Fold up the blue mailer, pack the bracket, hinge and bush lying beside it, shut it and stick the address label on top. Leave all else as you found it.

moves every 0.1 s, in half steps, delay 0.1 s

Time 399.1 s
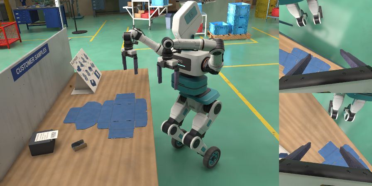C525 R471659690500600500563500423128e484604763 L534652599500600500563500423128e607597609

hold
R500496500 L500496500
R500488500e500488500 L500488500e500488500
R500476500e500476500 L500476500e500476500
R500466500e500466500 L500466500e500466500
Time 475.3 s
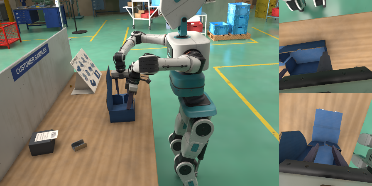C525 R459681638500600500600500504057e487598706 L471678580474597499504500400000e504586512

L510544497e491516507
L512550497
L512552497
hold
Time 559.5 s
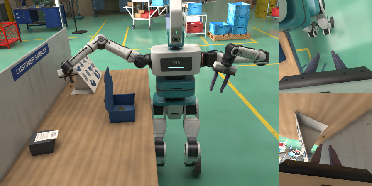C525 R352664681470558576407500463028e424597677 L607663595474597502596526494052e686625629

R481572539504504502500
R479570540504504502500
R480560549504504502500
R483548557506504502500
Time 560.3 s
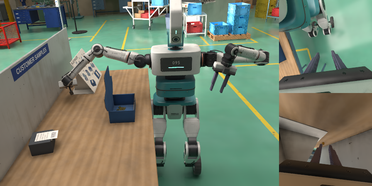C525 R344688701473552581405500469028e418610674 L607663595474597502596526494052e686625629

R496508520
hold
hold
R500500500502502500500
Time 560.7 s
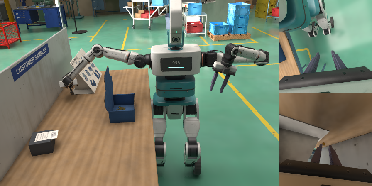C525 R344690706473552581405500468028e418611674 L607663595474597502596526494052e686625629

R500500500
R500500500500500500500
hold
R500502504
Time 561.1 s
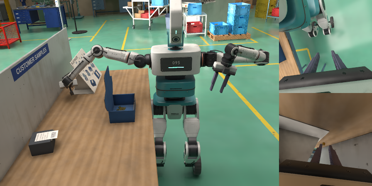C525 R344690706474551582405500469028e418611674 L607663595474597502596526494052e686625629

R494508524502506502500
R490514545506512502500
R487518555508514501500
R487520555506512500500
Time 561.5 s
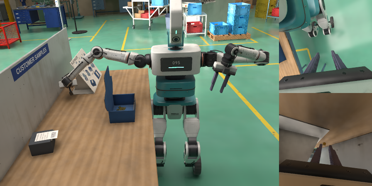C525 R343691712477550584404500474028e417615673 L607663595474597502596526494052e686625629

R488518553504508502500
R490514551
R491510541502500500500
R491508531502500500500
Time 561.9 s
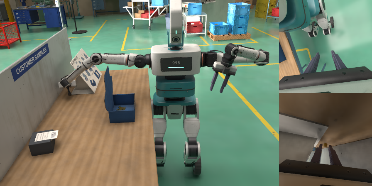C525 R340695724482547587402500480028e415624670 L607663595474597502596526494052e686625629

R494508528502502500500
R496506526
R497504514
hold
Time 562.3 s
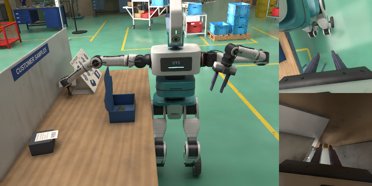C525 R338697730483545588402500481028e415629669 L607663595474597502596526494052e686625629

R500500500
R500500500500500500472
hold
hold
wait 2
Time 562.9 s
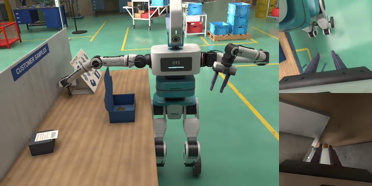C525 R338697731483545588402500481020e415629669 L607663595474597502596526494052e686625629

hold
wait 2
R503492486
R506486470
R507484462498498500500
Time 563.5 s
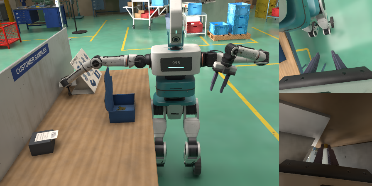C525 R338697730483545588402500481016e415628669 L607663595474597502596526494052e686625629

R509486461
R512486451496496500500
R513484437494492500500
R516476421492486497500
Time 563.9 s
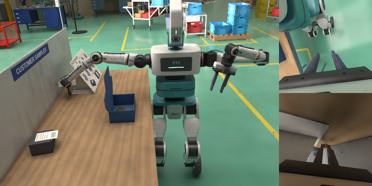C525 R341694720481547586402500479016e416621671 L607663595474597502596526494052e686625629

R519470409492484497500
R520464407492488497500
R519458411492494497500
R522446422492498497500
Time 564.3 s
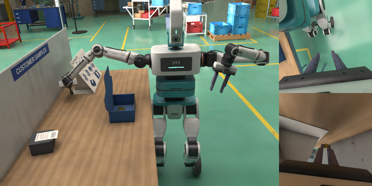C525 R345687701473552581405500468016e418609674 L607663595474597502596526494052e686625628

R528434432492498495500
R529426442491496493500
R531424444489492491500
R527436438487480483500e527452518
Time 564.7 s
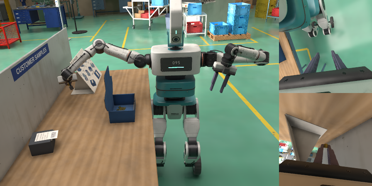C525 R350673685472558576406500465016e422601676 L607663595474597502596526494052e686625628

R524450432488466475500
R518468431488460473500
R513482435488458471500
R513488439488456471500
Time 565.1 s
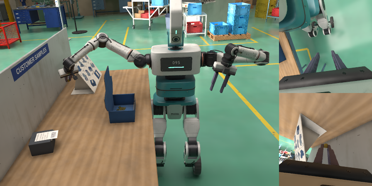C525 R355661670466570563417510445016e427593681 L607663595474597502596526494052e686625629

R517490439486454473500
R523486440486454477500
R531484440486454479500
R539482443486452481500
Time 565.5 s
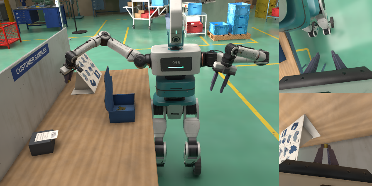C525 R359658657463582543445518419016e430592686 L607663595474597502596526494052e686625629

R547482444483452485500
R557484442483452487500
R565486439483452489500
R570492433481450492500
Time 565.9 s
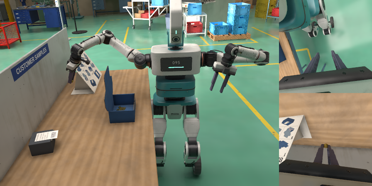C525 R370655644461590519480512403016e434592696 L607663595474597502596526494052e686625629

R574496432483450493500
R576502430484450495500
R570504431486452495500
R544504457492470497500
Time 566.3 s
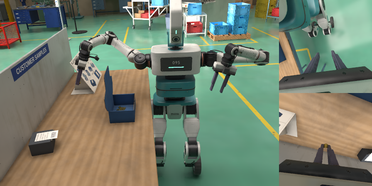C525 R386653629464593492519499402016e437596704 L607663595474597502596526494052e686625629

R515502485
hold
hold
hold
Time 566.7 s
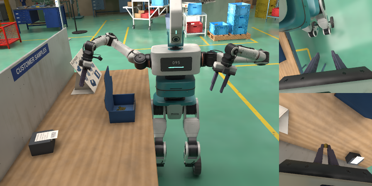C525 R392654623466593484532496405016e436599705 L607663595474597502596526494052e686625629

hold
R500496500 L500496500
R500486500e502484500 L500486500e500486500
R500472500e502466500 L500470500e500470500
R500458500e502458500 L500458500e500460500
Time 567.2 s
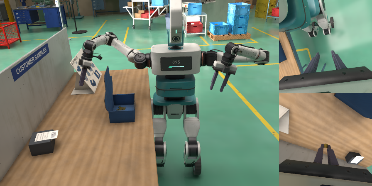C525 R392652623466593484532496405016e436597705 L607661595474597502596526494052e686624628

R500452500e500460500 L500452500e498460496
R500452500e500460500 L500454500e498460496
R500458500e500460502 L500460500e500460500
R500460500e500458502 L500460500e500458500
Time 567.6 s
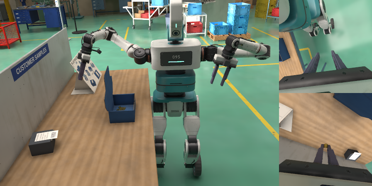C525 R392642623466593484532496405016e437588705 L607651595474597502596526493052e685615628

R500458500e502456502 L500458500e500456500
R500458500e502458500 L500458500e500458500
R500462500e500462500 L500462500e500462500
R500464500e500462502 L500462500e500462500
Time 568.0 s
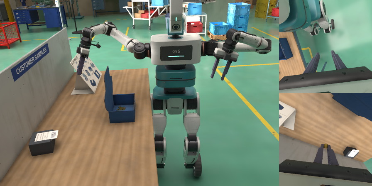C525 R392632623466593484532496405016e437579705 L607641595474597502596526494052e686605628

R500466500e500462502 L500466500e502460502
R500476500e500466502 L500478500e502466506
hold
L500498500
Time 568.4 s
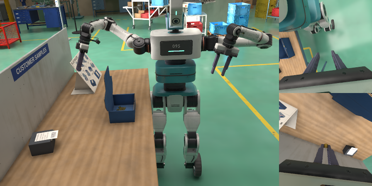C525 R392626623466593485532496405016e437570705 L607635595474597502596526494052e686597629

hold
hold
hold
B501500501
B506500504
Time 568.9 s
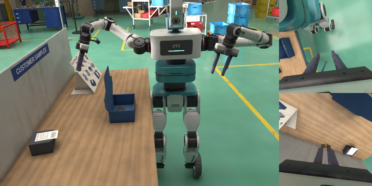C525 R392626623466593485532496405016e437570705 L607635595474597502596526494052e686597629

B514500509
B524500514
B533501520
R500500496 B541501526
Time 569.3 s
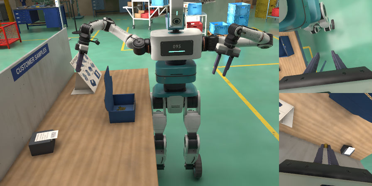C525 R392626614467593483534495406016e435570697 L609635591474597501596526496052e686597626

B548501530
B554502534
R500500496 B560502537
B564502540
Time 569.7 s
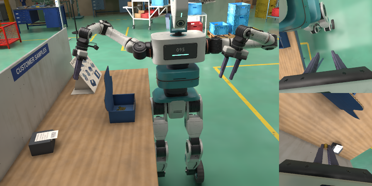C525 R398626579468593481542496410016e433570665 L615635576474597499596526505052e690597618

B566503542
L502500500 B567503543
B568503543
B567502542
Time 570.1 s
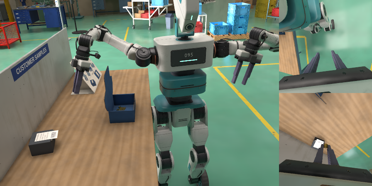C525 R411626530471593477554496416016e435570620 L627635555474597495595526517052e695597607

B564502540
B560502538
B555502535
B549502531
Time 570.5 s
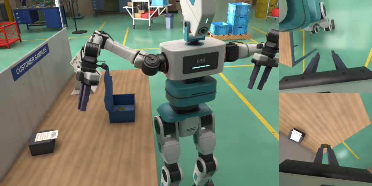C525 R429626484474593474564496423016e442570577 L641635536475597492592526529052e702597596

B542501527
B534501522
R498500504 L498500502 B526501516
B517500510
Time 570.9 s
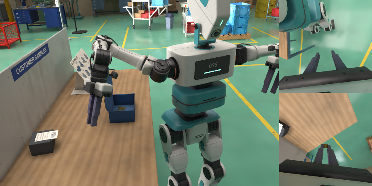C525 R446626455476593472570496429016e450570549 L651635525476597490589526537052e707597590

R498498504 B507500505
R498498504498500498500 L498498502 B501500499
R498498504 B498500493
B498500487
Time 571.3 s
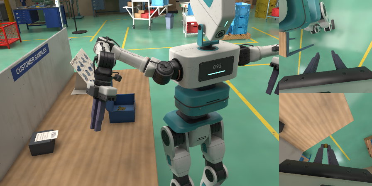C525 R449626450477593471571496430016e452570543 L654635523476597490589526538052e709597588

B497500482
B497500477
B496500472
R498500502 B495500466
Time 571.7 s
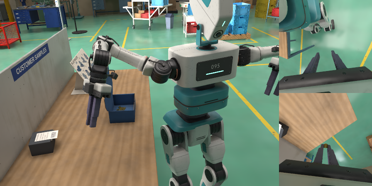C525 R443626458476593472567495426016e450570551 L651635520475597491591526533052e709597582

L500500498 B494500461
B493500456
L498500500 B492500451
B491501447
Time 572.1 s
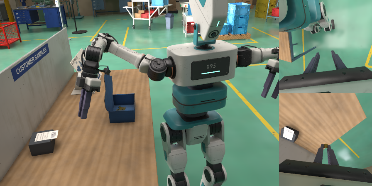C525 R429626476473593475558495419016e449571568 L644635513475597494594526522052e709597568

B491501443
B490501439
B490500435
R500500502 B489500432
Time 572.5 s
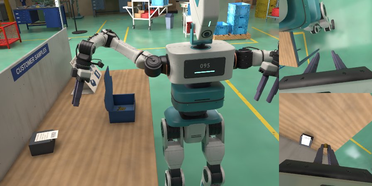C525 R415626506469593480543495410016e450571594 L632635505474597499596526506052e706597548

B489501429
R500500502502500500500 B488501426
B488501423
B487501421
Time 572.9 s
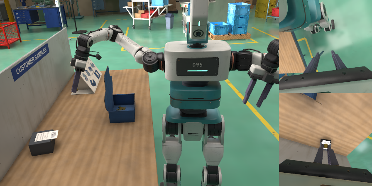C525 R404626547465593487523495403016e457570624 L616635498474597505595526485052e698597523

B487501419
L500500500 B487501418
B487501417
B487501416
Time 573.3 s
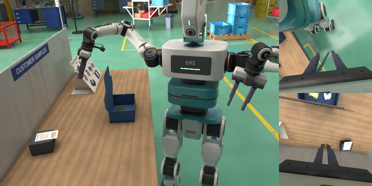C525 R403626594463593496498495400016e474570656 L597635494476597511589526461052e682597499

B487501416
B487501416
R502498500 B486501416
B486501417
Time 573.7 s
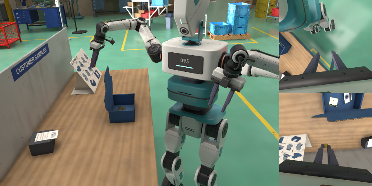C525 R415626642464593506472495404016e499570684 L576635496480597517576526440052e659597478

B487501418
B488501419
B488501421
B488501424
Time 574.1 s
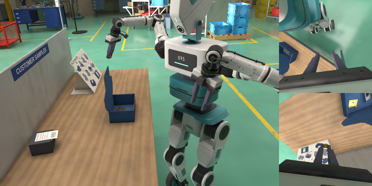C525 R438626685466593515449495414016e530570704 L557635503485597521558526423052e633597464

R500500500 B488501426
B488501429
B489500432
B490500436
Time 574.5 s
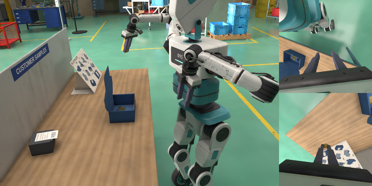C525 R464626714470593522433495426016e561570715 L543635511489597524541526413052e607597458

B491501440
B491501444
R500498498 B491500447
B492500452
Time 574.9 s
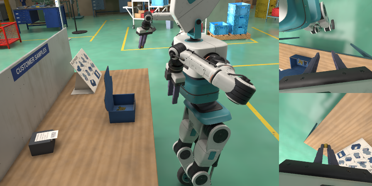C525 R496626738475593527418495442016e588570718 L531635523495597525522526406052e585597457

L500500500 B493500457
R498500498 L500500498 B494500462
B495500467
R498500500 B496501472
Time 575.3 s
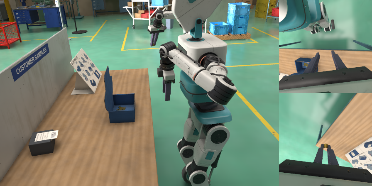C525 R520626750479593531411495454016e608570718 L524635532498597526508526404052e569597460

B497500477
B497500483
R498500500 L500500498 B498500489
L502500498 B499500494
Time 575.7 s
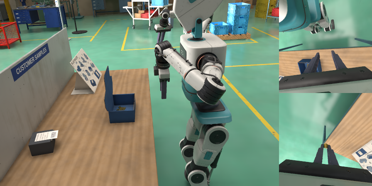C525 R532626754482593532408496461016e618570716 L521635537500597526501526403052e561597462

hold
hold
hold
hold
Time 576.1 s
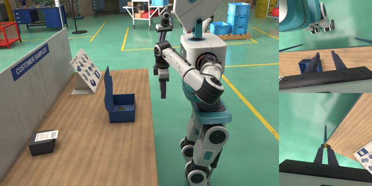C525 R534626755482593532408496462016e619570716 L521635538500597526500526403052e560597462

R473506468500478504500 L477502506500512504500
R445512437497458508500 L455504510499522510500
R436514427495450510500 L447506514499526512500
R438516423495450508500 L449504514499526512500
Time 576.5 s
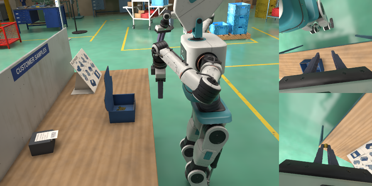C525 R528627748475593528415493448016e619573717 L517635539499597526491526404052e556597463

R442518421493450507500 L451504514499526512500
R444518419493450507500 L449504512501526512500
R447520415493450507500 L447504512501526514500
R449520414491450509500 L449504514499526514500
